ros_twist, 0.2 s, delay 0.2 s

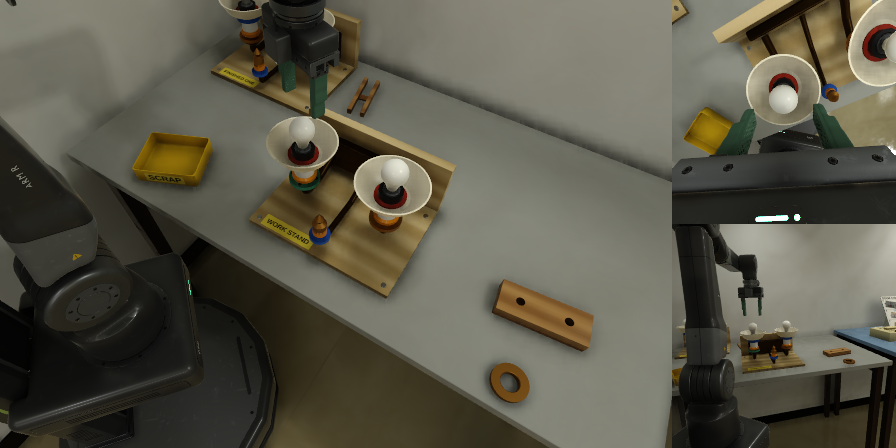R 444 113 260, 0 0 -100, 33 -95 0, 64. Camera 320 -379 661, 20 53 -83, 95 -32 2

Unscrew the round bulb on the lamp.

twist: {linear: {x: -0.002, y: 0.003, z: -0.117}, angular: {x: -0.01, y: 0.01, z: -0.70}}
gripper: {position: 0.064}
